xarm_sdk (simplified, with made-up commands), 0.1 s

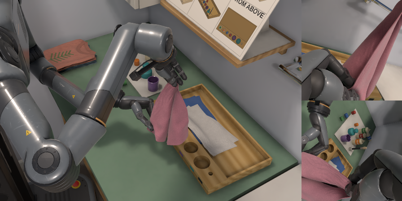R 527 -229 347, 50 -20 -84, -4 97 -25, 0, tips 21 53 119, 25 63 128, 6 39 119, -13 48 121. L 466 -203 159, 23 -86 -45, -97 -25 0, 0, tips 15 -40 124, 24 -50 125, 6 -50 125, -13 -47 121. Camera 261 -930 991, 19 70 -69, 96 -27 -1
right.set_servo_cartesian([526.6, -228.7, 347.0, -163.5, 28.7, -169.7])
right.set_gripper_position(0)
right.move_thumb(21.4, 53.4, 119.4)
right.move_index(24.8, 62.8, 127.8)
right.move_middle(5.6, 38.5, 119.3)
right.move_ring(-12.6, 47.6, 121.1)
left.set_servo_cartesian([465.5, -202.7, 158.8, -179.5, -63.2, -75.7])
left.set_gripper_position(0)
left.move_thumb(14.6, -40.3, 123.9)
left.move_index(23.7, -50.1, 124.8)
left.move_middle(5.6, -49.7, 124.9)
left.move_ring(-12.6, -47.2, 121.4)

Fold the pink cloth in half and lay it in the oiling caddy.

right.set_servo_cartesian([526.5, -228.8, 347.2, -163.5, 28.8, -169.8])
right.set_gripper_position(1)
right.move_thumb(22.5, 75.5, 105.4)
right.move_index(21.6, 25.5, 111.7)
right.move_middle(5.6, 37.9, 118.8)
right.move_ring(-13.1, 47.5, 121.1)
left.set_servo_cartesian([465.5, -202.6, 158.6, -179.5, -63.2, -75.7])
left.move_thumb(22.2, -78.6, 102.8)
left.move_index(21.9, -26.9, 112.3)
left.move_middle(5.6, -37.6, 118.1)
left.move_ring(-12.1, -47.2, 121.4)
